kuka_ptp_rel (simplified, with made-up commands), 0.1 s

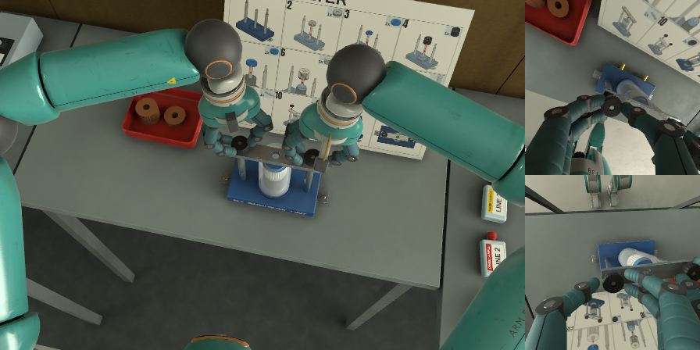R joints 125 63 -79 101 112 -87 -19, 487 -104 168, 0 12 -99, 9 99 12, 34, tips 0 -26 145, 12 24 146, -12 25 146. L joints 130 48 -83 89 -66 86 -3, 498 21 168, -2 -11 -99, 31 -95 10, 19, tips 0 19 145, 12 -17 145, -12 -17 145. Torso joints 408. Base. Camera 116 -65 905, 40 5 -91, 13 -99 0

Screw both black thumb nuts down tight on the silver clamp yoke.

R: PTP_REL {A1 -1.18, A2 -0.13, A3 1.65, A4 -0.07, A5 -0.59, A6 -0.87, A7 -10.83}
R: GRIP(33.8)
L: PTP_REL {A1 -1.09, A2 -0.43, A3 1.54, A4 -0.37, A5 -0.73, A6 1.31, A7 -11.81}
L: GRIP(4.4)
